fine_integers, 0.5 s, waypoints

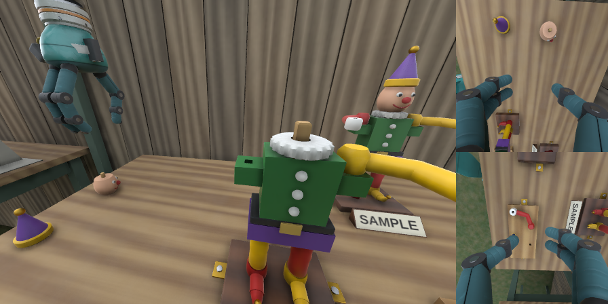R 398 -206 1004, 0 1 -100, 94 35 1, 40, tips 0 -29 145, 12 28 146, -12 28 146. L 360 401 1002, 0 0 -100, 97 26 0, 60, tips 0 39 146, 12 -38 147, -12 -38 147. Base. Head 25 22. Camera 192 39 1058, 84 39 -38, 42 -91 0
39760,-20627,100423,-17853,-25788,-208,3978,0,-2893,14504,1152,2800,14640,-1152,2789,14622,35975,40136,100211,19134,24850,-9,6033,0,3925,14551,1151,-3823,14652,-1152,-3813,14670,0,0,0,4362,3874

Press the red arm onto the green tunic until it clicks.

40311,-24007,89359,-15893,-27031,34,3995,0,-2839,14500,1151,2788,14646,-1151,2801,14616,35991,40172,100174,19138,24859,-12,6076,0,3952,14553,1152,-3808,14656,-1151,-3841,14671,-7,-6,-4,4342,3873
